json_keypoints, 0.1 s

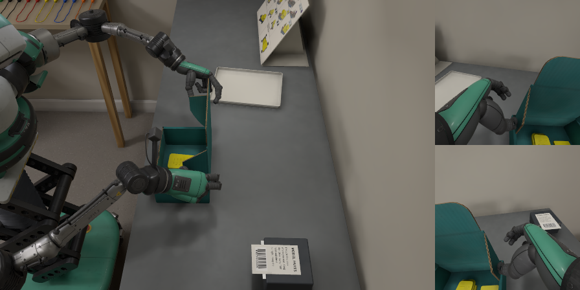R 643 -151 161, 20 67 -72, 95 -30 -1, 47, tips 14 16 124, 23 78 125, 6 78 125, -10 40 66, -21 39 59. L 639 139 162, 21 -67 -72, -95 -30 0, 48, tips 14 -16 124, 24 -79 125, 6 -78 125, -10 -40 66, -21 -39 59. Base. Camera 703 -790 973, -2 68 -73, 100 2 -1
{"right": {"points": [618.9, -231.3, 247.1, 610.9, -141.2, 161.4, 675.0, -161.4, 160.5], "thumb": [14.2, 15.9, 124.3], "index": [23.5, 78.3, 125.2], "middle": [6.0, 78.2, 125.1], "ring": [-9.9, 40.5, 65.9], "little": [-21.2, 39.3, 59.2]}, "left": {"points": [613.6, 218.6, 247.7, 606.6, 128.7, 161.7, 671.1, 148.9, 161.8], "thumb": [14.2, -16.0, 123.9], "index": [23.6, -78.7, 125.2], "middle": [6.2, -78.4, 124.8], "ring": [-9.7, -39.8, 66.3], "little": [-21.5, -38.9, 59.3]}, "base": [0.0, 0.0, 0.000]}

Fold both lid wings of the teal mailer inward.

{"right": {"points": [615.6, -214.0, 246.7, 608.9, -123.7, 161.0, 673.1, -145.2, 160.1], "thumb": [15.1, 15.8, 124.3], "index": [23.5, 78.4, 125.2], "middle": [6.3, 78.6, 125.2], "ring": [-10.0, 40.0, 65.3], "little": [-21.7, 39.3, 58.5]}, "left": {"points": [610.5, 204.0, 247.3, 605.6, 113.8, 161.2, 670.0, 135.9, 161.3], "thumb": [15.3, -14.9, 124.9], "index": [23.6, -78.9, 124.9], "ring": [-9.8, -39.8, 66.3], "little": [-20.7, -39.5, 59.5]}}
